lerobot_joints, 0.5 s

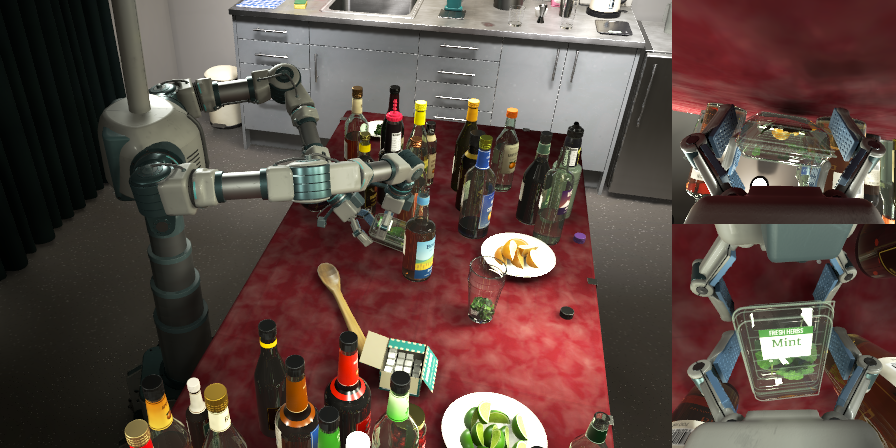R joints 98 15 -116 54 -54 78 -123, 599 -101 954, -19 20 -96, 45 89 9, 91. L joints 100 7 -124 94 39 -41 102, 571 -93 920, 61 -36 -71, 40 91 -13, 96. Torso joints 384. Camera 215 -1507 1963, 14 81 -57, 98 -17 0
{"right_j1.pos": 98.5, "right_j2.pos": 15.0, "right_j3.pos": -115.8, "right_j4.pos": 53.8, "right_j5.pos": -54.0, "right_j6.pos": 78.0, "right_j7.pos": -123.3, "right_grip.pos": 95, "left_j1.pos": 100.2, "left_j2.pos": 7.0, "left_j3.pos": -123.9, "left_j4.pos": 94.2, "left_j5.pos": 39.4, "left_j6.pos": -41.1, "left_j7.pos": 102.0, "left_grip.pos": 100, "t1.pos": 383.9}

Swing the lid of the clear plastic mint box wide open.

{"right_j1.pos": 98.3, "right_j2.pos": 14.9, "right_j3.pos": -115.8, "right_j4.pos": 53.7, "right_j5.pos": -53.9, "right_j6.pos": 78.3, "right_j7.pos": -123.6, "right_grip.pos": 86, "left_j1.pos": 101.0, "left_j2.pos": 6.8, "left_j3.pos": -123.8, "left_j4.pos": 93.7, "left_j5.pos": 40.6, "left_j6.pos": -40.4, "left_j7.pos": 101.0, "left_grip.pos": 100, "t1.pos": 383.9}
